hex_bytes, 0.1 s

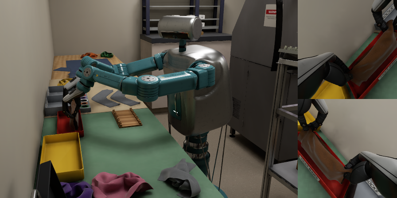R -407 490 1475, 0 100 0, -91 0 -42, 0, tips 12 47 121, 23 55 125, 4 56 126. L -355 490 1280, 3 100 0, 99 -3 16, 0, tips 17 -44 122, 17 -58 125, 4 -52 123. Base. Camera 589, 0 31 95, 100 0 0

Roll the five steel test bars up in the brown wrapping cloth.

7FF803848800800800FFF8008008008008008008008008007FB800843800800800FFF800800800800800800800800800800800800
